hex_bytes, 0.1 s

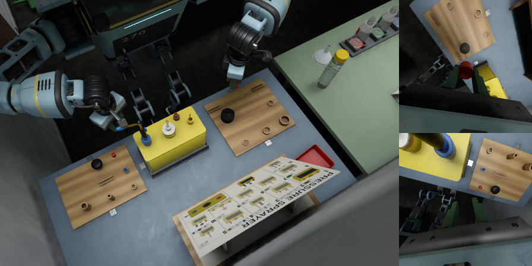R -283 905 433, 1 100 2, -54 2 -84, 32. L 115 850 566, -1 100 0, -23 0 -97, 31. Base. Camera 1141, 0 92 40, 100 0 0

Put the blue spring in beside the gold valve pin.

7B88EA8FD7F981087BB56800800800800800800CAB800800800
